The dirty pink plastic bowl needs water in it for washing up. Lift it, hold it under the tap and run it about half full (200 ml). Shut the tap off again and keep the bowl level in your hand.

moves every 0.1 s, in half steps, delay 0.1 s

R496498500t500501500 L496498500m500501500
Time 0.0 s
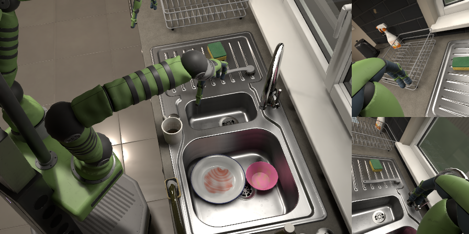C554 R513758462500600500557500582118t515472641i523610644m506610644e416708397 L451771572500600500443500418118t515527641i523390644m506390644e341710532

R498502500500498500500t500504502i500495500m500495500 L496498498500502500500t500499500
R498510500500496500500t500505502 L496500494500504500500t500491503i500507501m500504500
R500526500500490500500t500509501i500490500m500490500 L496500486500510498500t500498501i500503500m500503500
R502542500500484500500t500510503i500488500m500488500 L496502476500516496500t500495501i500504500m500505500
R504564500498476500500t500509502i500488500m500488500 L496504466502524496500t500495500i500503499m500505500
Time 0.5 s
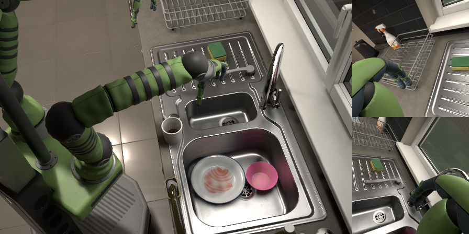C554 R513760462500600500556500583110t515479643i523603644m506604644e416708397 L451771571500600500441500419114t515522643i523394644m506393644e340710532

R506584502498468500500t500509499i500488500m500488500 L496506456502530496500t500494500i500504500m500505500
R512604502498462500500t500512500i500489500m500488500 L494508446502538494500t500495500i500508500m500509500
R518622502498458500500t500505499i500495500m500495500 L494508438502544494500t500497502i500506500m500505500
R526630502496456500500t500505500i500495500m500495500 L494510432502548492500t500495500i500509500m500508500
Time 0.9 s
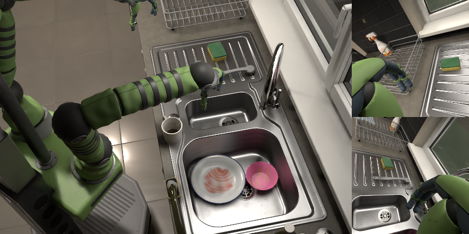C554 R514771462500600499543501590080t515492644i523587644m506587644e421709397 L451772566502600501430502428101t515516643i523400644m506400644e336709532

R536634500496458500500t500505498i500495500m500495500 L494510430502550492500t500496499i500505500
R546632496496462500500t500507499i500495500m500495500 L494512428500552492500t500492499i500509500m500510500
R556630494498466500500i500496500m500495500 L494510428500552492500t499491501i500505500m500505500
R568626490498470500500t500505501i500495500m500495500 L494510430500552494500i500509500m500505500
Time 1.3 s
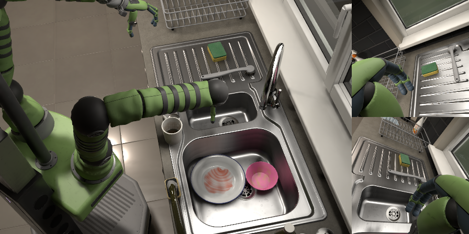C554 R518789462500600497524503597070t515496644i523581644m506582644e434709403 L451774556505600501416505446088t516511643i523408644m506408644e330708532

R578622488498472500500t500505501 L494510430502552494500i500505500m500505500
R584620486498474498500t500505501i500496500m500496500 L494510428502552494500t501494499i500509500m500511500
R588620484500476498500t500505501i500497500m500497500 L494512428502552492500t500494501i500505500m500505500
R588620485500478498500t500504500i500496500m500496500 L494512428500552492500t500490502i500505500m500505500
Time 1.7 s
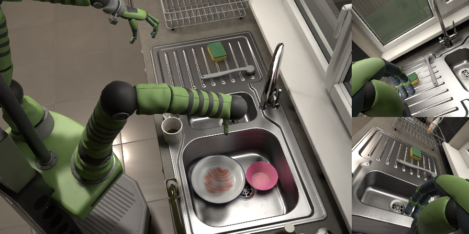C554 R529809461499600496508504600059t515502645i523576644m506576644e451711418 L451776546509600500405508471072t515503644i523417644m506416644e326708534

R590620485500478498500t500504500i500496500m500497500 L494512428500552492500t500489501i500506500m500506500
R588620485498478498500t500504500i500497500m500497500 L494512430500552494500t500489501m500510500
R586622486498480498500t500501500i500499500m500499500 L494512430500552494500t500496500i500505500m500505500
R580624488498482500500t500510501i500493498m500496499 L494510432500550494500t500497500i500505500m500504500
